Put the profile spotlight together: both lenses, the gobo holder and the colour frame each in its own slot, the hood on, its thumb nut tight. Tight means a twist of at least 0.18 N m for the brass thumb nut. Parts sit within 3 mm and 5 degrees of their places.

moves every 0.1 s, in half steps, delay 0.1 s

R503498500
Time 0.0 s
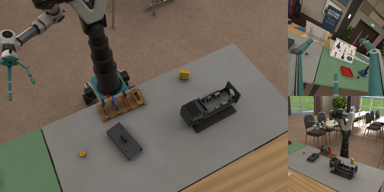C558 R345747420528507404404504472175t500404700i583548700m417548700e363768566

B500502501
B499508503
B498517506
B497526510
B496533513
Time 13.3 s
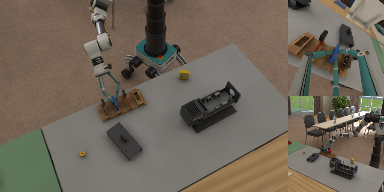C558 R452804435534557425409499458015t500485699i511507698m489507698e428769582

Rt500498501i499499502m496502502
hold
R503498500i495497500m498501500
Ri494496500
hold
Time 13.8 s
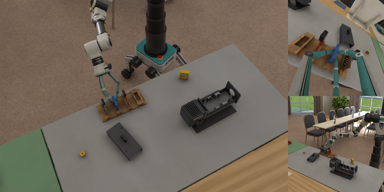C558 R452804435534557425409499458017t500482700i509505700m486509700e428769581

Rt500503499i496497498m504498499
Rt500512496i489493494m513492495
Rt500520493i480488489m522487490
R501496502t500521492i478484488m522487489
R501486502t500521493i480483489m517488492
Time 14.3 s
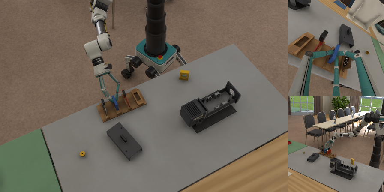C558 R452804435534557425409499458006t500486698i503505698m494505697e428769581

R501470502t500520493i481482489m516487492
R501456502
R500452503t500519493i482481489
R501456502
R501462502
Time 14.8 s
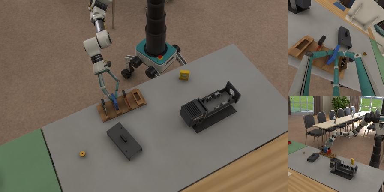C558 R452797435534557425409499458005t500485698i502505698m494505697e426768581

R501474502i483480489m515487492
hold
Ri484479489
hold
hold
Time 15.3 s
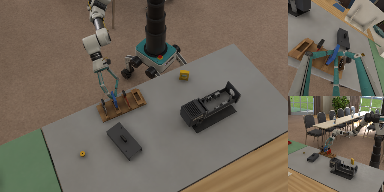C558 R452794435534557425409499458005t500485698i503504698m494504697e426767580

R503464503i485479490m514488493
R504432502e476478481
R516396500
R531384499i486478489
R567396497500498500500
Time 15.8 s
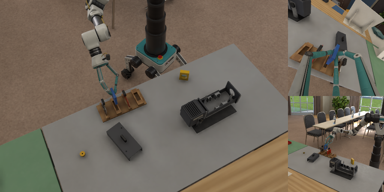C558 R454780434534557425409499458005t500485698i503504698m494504697e422764577

R598420496
R625448494500496500500m512488494
R637470492
R642480492500496500500t500521492i486477489e539516439
R642486492500496500500e542514439
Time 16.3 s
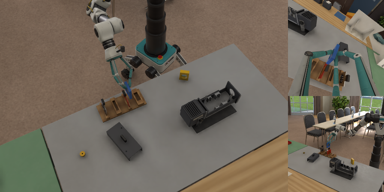C558 R478770433535558426410499457005t500484698i503503698m494503697e428766566

R642486492e547514435
R642486492499496498500i487477489m511489494e554514434
R642486492499496498500e558514433
R641486494e563510432
R641486494500496500500
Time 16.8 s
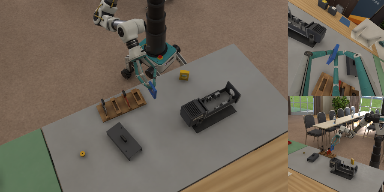C558 R508767431537557427411499455005t500483699i503502698m495503697e439769553

R642486495500496500500
R642484495499494498500i487478490m510489495
R641484494
R639486495e589500441
R641486494500496500500e593496442
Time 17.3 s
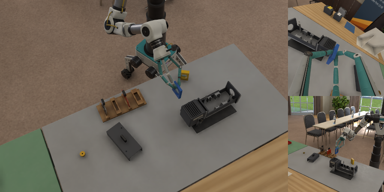C558 R538765429539557428412499452005t500483699i503502698m495503697e457771539

R642486495t500523492m509488494e599494445
R641484494499496498500e605492453
R639484495499496498500e608490459
R638486496499496498500e607488464
R629494496e599488474
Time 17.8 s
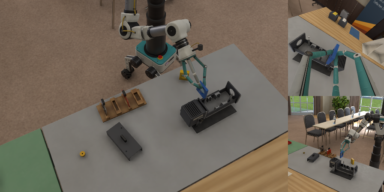C558 R567763427540557429413499450005t500483699i503502698m494503697e479769529

R612506497499496498500e586490483
R577520499e553496496
R538530501i488479490m508487495
R513524502
hold
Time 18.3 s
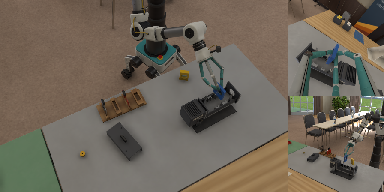C558 R583767426542557429414499449005t500483699i503502698m494502697e491769529

R500502503
R498498504500500500500
hold
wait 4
Ri488480491m507486495
R498496504
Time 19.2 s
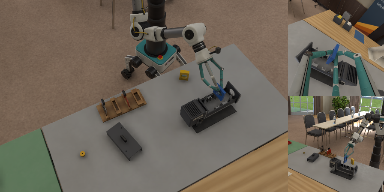C558 R583768427542557429414500449005t500483699i503502698m494502697e490769529

hold
hold
R491518508500504500500
R485538510500506497500
R486556512
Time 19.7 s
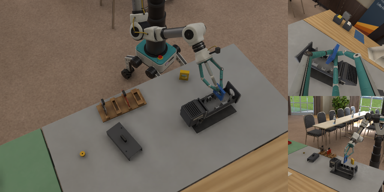C558 R582770427541557429414500450005t500483699i503502698m494502697e490771531

R491558508e483518526
R495556507e485514519
R498546504e488510513
R498530504
R500512503
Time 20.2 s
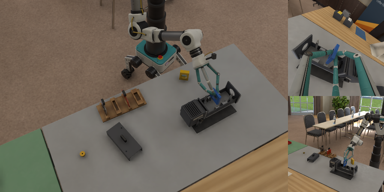C558 R580782428540557428413501451005t500483699i503502698m494502697e487774535

hold
Rt500524491m507485494
hold
hold
R501502502500500503500
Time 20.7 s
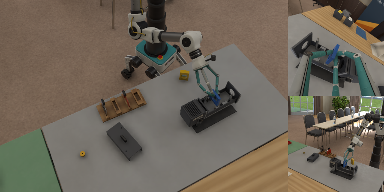C558 R580783428541557428413501451005t500483699i502502698m493502697e487774536

R502506499501498504500
R503510500
R500510500500498503500
R500510503
R500510503
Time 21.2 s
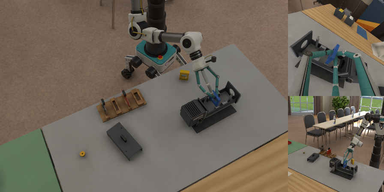C558 R580785427540558429413499450005t500483699i502502698m494502697e487774535

R501510504
hold
R500510506
hold
hold
R500498506
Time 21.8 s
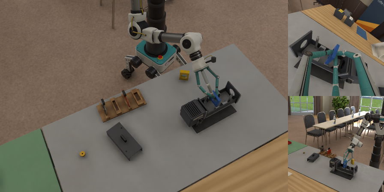C558 R580785427540557428413499450005t500483699i503502698m494502697e487774536

R500488506
R500480506
R500476503
R500478503
Ri490481492m507486495
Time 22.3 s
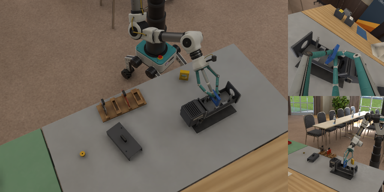C558 R580783427540558429413499450005t500483699i502502698m493502697e488773535

hold
hold
R500496503497498503500
R500496503493496504500
hold
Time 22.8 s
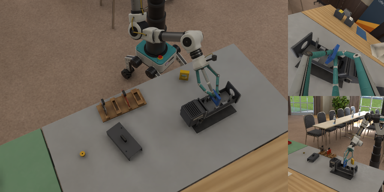C558 R580782427540557429414497449005t500483699i502502698m493502697e487773535

R500498503
R500496503498498501500
hold
hold
hold
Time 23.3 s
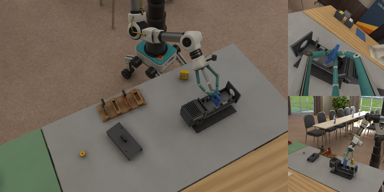C558 R580782427540557428415495448005t500483699i502502698m493502697e486773534

R501504504e495496494
R500510503501500502500
R500514503
R500512503
R500512503
R500510503
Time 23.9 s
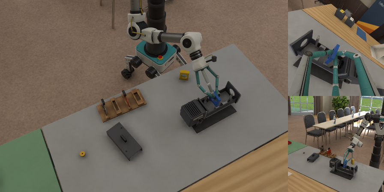C558 R580785427540557429415495448005t500483699i502502698m493502697e486773534

R500506503
R500502503
hold
hold
hold
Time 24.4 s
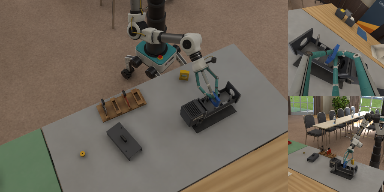C558 R580786427540557429415495448005t500483699i502502698m493502697e486774535

R500516503
R500534503
R500542503
R500532503t500519493i491489494m507491496
Rt500506498i498495498m502496499
Rt500499500i501500500m499500500
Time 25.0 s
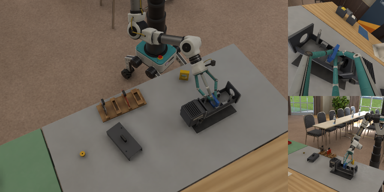C558 R581793427540557429415495448006t500483699i502503698m493502697e486775537

Rt500499500i501500500m499500500
R500496503t500499500i502501500m498501500
Rt500498500i502501500m497501500
Rt500495500i507503500m492505501
Rt500493501i513507501m489508502
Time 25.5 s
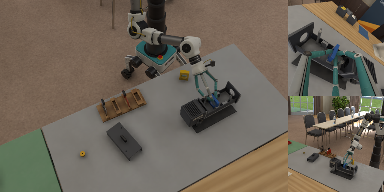C558 R580793427540557429415495448014t500478699i506504698m490503697e486775538

Rt500496500i513506501m488510502
Rt500500501m490510502
R495482504t500503500m492510502
R492454509t500504500m494510502e488490486
R477436525500492500500t500502500i501501500m499506501
